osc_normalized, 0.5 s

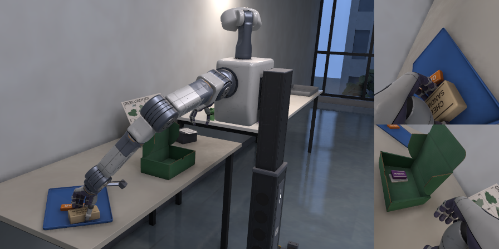R 378 -257 981, 1 0 -100, 76 65 1, 57, tips 15 11 124, 21 83 125, 4 83 125, -13 84 122, -27 85 109. L 412 605 805, 18 17 -97, -82 58 -5, 53, tips 15 -10 125, 21 -79 125, 4 -79 125, -13 -79 121, -27 -75 109. Base. Camera -541 1512 1509, 48 -84 -26, -86 -50 3

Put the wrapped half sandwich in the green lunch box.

[0.000, 0.000, 0.000, 0.000, 0.000, 0.000, -0.19, 0.000, 0.000, 0.000, 0.000, 0.000, 0.000, 0.000, 0.000, 0.000, 0.000, 0.000, 0.000, 0.000, 0.000, 0.000, 0.000, 0.001, 0.309, 0.000, 0.000, 0.000, 0.20, 0.000, 0.000, 0.000, 0.000, 0.000, 0.000, 0.000, 0.000, 0.000, 0.000, 0.000, 0.000, 0.000, 0.000, 0.000, 0.000, 0.000, 0.000]
